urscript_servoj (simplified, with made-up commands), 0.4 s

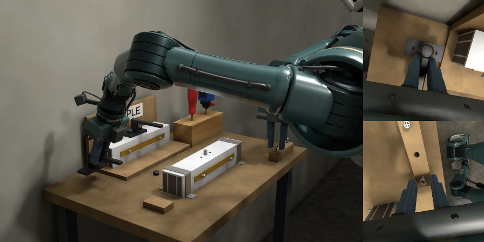R joints 97 59 -109 132 -95 78 -17, 329 -209 49, 0 1 -100, -100 0 0, 24. L joints 105 26 -124 73 -86 53 49, 638 193 68, 37 1 -93, 3 -100 0, 13. Torso joints 368. Base. Camera -159 971 497, 54 -79 -29, -82 -57 0
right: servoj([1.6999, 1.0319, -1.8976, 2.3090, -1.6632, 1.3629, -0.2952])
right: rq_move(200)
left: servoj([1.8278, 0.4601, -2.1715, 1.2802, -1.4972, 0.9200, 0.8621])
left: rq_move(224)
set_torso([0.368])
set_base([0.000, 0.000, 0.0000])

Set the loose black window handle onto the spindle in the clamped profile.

right: servoj([1.6964, 1.0326, -1.9001, 2.3087, -1.6683, 1.3598, -0.2952])
left: servoj([2.0080, 0.5737, -2.1664, 1.8266, -1.6822, 1.0185, 1.2842])
left: rq_move(255)
set_torso([0.370])
